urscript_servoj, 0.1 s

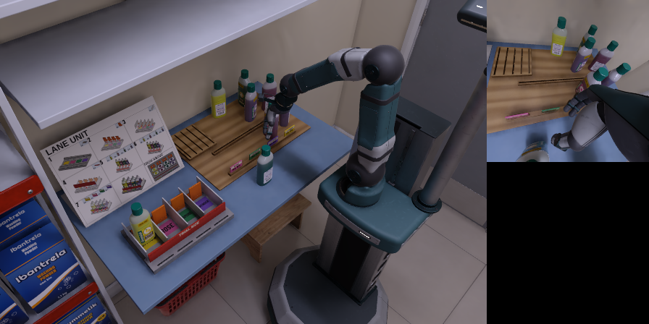R joints 91 1 133 29 47, 86 -385 1026, 45 14 -88, -60 -68 -41, 47, tips 15 16 124, 21 78 125, 4 78 125. Torso joints 647. Base. Camera 897 355 2022, -47 -50 -72, -74 68 1
servoj([1.5940, 0.0130, 2.3128, 0.5118, 0.8239])
rq_move(130)
set_thumb([0.015, 0.016, 0.124])
set_index([0.021, 0.078, 0.125])
set_middle([0.004, 0.078, 0.125])
set_torso([0.647])
set_base([0.000, 0.000, 0.0000])

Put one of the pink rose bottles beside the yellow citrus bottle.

servoj([1.6155, 0.0105, 2.2793, 0.5680, 0.8752])
rq_move(126)
set_thumb([0.015, 0.015, 0.124])
set_index([0.021, 0.080, 0.125])
set_middle([0.004, 0.080, 0.125])
set_base([0.000, 0.000, -0.0005])
